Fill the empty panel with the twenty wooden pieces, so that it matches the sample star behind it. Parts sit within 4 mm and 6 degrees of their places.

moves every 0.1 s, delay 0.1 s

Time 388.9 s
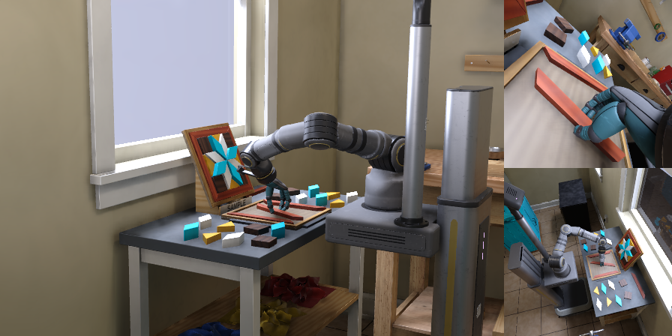C510 R523623782500600500581500559022t512522604i518556606m504557605e548551705

Rt500499500i500499500m500496500
Rm500498500
Rt501505499i500495499m499500500
Rt501507499
R500498501
R501490500500497500500
R501482500500492500500e508492492
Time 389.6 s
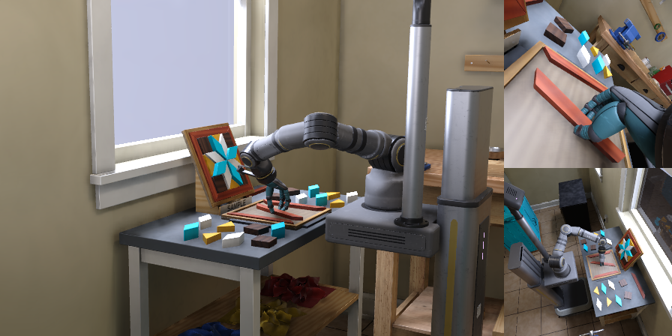C510 R523622782500600500581500559020t513522605i518554606m503556605e549550704

R503483499500486500500m501499499e512491487
R504490499500481500500
R505497499500478500500
R504499498500478500500
R504500498500478500500
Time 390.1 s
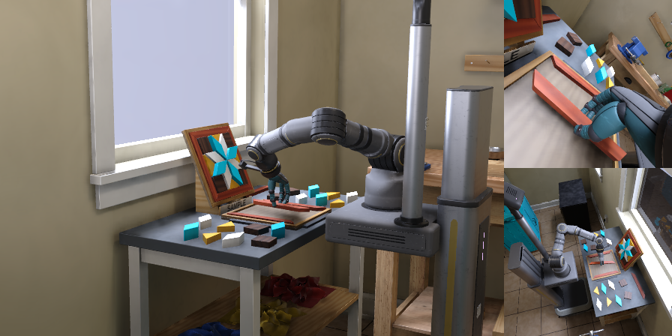C510 R524617781500600500560500580020t513522605i518554606m504555605e555545698

R504500498500477500500
R505500499500477500500
R505499499500477500500
R504499499500478500500
R502499500500478500500
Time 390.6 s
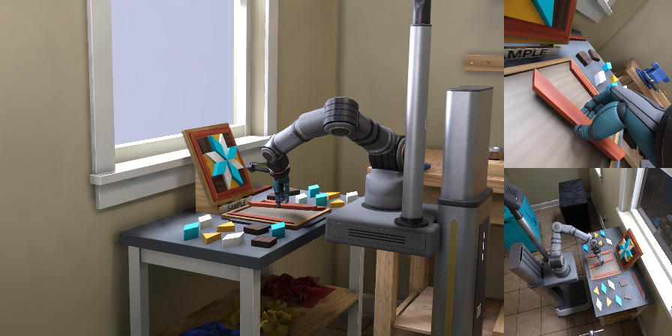C510 R526617780500600500531500595020t513522605i518554606m504555605e563537696

R498500502501478500500
R494500504501477500500
R491500506500477500500
R488500508500477500500
R486500509500477500500
